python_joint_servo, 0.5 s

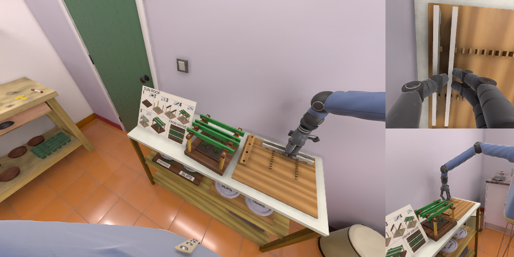R joints 100 31 -124 89 -61 9 -31, 842 -235 44, 0 0 -100, -100 2 0, 4, tips 0 -14 176, 15 13 178, -15 13 177. Torso joints 748. Base. Camera 131 32 746, 63 33 -70, 46 -89 -1
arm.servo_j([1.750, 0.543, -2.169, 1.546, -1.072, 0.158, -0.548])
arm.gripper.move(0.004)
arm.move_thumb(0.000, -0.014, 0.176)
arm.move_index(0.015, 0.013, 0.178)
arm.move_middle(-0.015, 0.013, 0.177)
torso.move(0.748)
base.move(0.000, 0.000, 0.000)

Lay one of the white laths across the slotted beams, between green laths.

arm.servo_j([1.804, 0.558, -2.145, 1.578, -1.122, 0.186, -0.540])
arm.gripper.move(0.000)
arm.move_thumb(0.000, 0.013, 0.162)
arm.move_index(0.015, -0.008, 0.168)
arm.move_middle(-0.015, -0.006, 0.169)
